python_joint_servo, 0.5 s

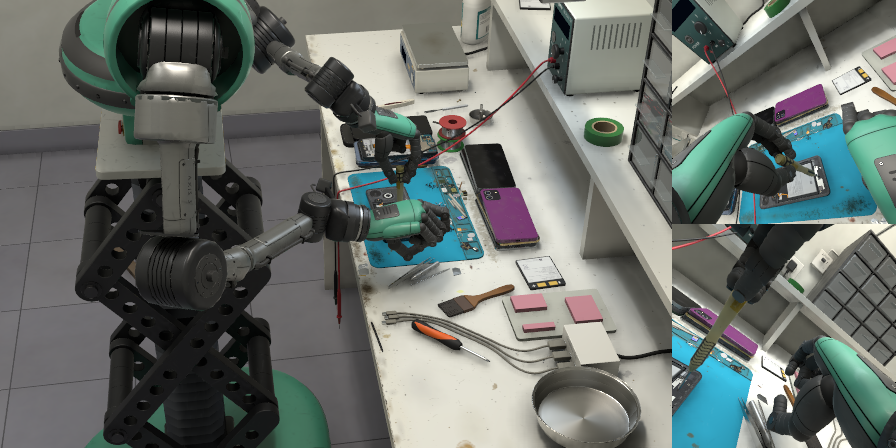R joints -7 32 -49 108 112 50 -86, 398 -94 815, 62 1 -79, 79 2 62, 16, tips 17 25 106, 17 68 107, 6 44 74, -10 41 66, -21 39 60. L joints 27 22 -68 120 -8 -102 83, 355 6 892, 6 -3 -100, -96 -27 -5, 5, tips 14 -37 124, 24 -57 125, 6 -58 124, -10 -43 57, -22 -41 52. Torso joints 340. Base. Camera 75 -1509 1888, 9 81 -58, 99 -12 -1
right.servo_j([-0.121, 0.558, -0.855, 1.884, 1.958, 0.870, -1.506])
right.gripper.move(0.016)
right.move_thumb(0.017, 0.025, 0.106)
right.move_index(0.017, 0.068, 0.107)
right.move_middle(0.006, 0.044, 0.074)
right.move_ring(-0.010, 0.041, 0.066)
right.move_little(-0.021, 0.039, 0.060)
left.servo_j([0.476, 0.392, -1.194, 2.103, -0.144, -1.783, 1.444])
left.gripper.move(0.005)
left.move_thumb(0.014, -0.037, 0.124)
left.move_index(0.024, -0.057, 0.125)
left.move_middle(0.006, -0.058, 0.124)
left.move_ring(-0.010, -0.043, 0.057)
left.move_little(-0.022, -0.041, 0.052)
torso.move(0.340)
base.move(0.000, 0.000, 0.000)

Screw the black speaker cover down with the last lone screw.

right.move_thumb(0.017, 0.025, 0.107)
right.move_index(0.017, 0.068, 0.108)
left.servo_j([0.474, 0.395, -1.195, 2.104, -0.145, -1.782, 1.445])
left.gripper.move(0.000)
left.move_thumb(0.015, -0.048, 0.121)
left.move_index(0.022, -0.051, 0.123)
left.move_middle(0.006, -0.054, 0.123)
left.move_ring(-0.010, -0.044, 0.056)
left.move_little(-0.022, -0.042, 0.051)
